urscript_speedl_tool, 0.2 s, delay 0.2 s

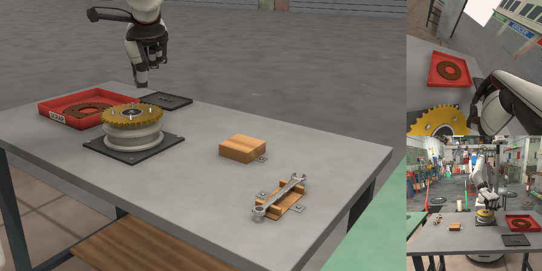R -166 287 1006, 0 100 6, -21 -5 98, 0, tips 24 51 154, 26 79 157, 9 64 91, -14 60 81, -31 59 74. Base. Camera 409, -1 39 92, 100 1 0

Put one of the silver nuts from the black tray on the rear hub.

speedl(in_tool([0.046, -0.045, 0.040, 0.00, 0.03, -0.66]), a=5)
rq_move(255)
set_thumb([0.000, 0.000, 0.000])
set_index([0.000, 0.000, 0.000])
set_middle([0.000, 0.000, 0.000])
set_ring([0.000, 0.000, 0.000])
set_little([0.000, 0.000, 0.000])
set_base([0.000, 0.000, 0.00])
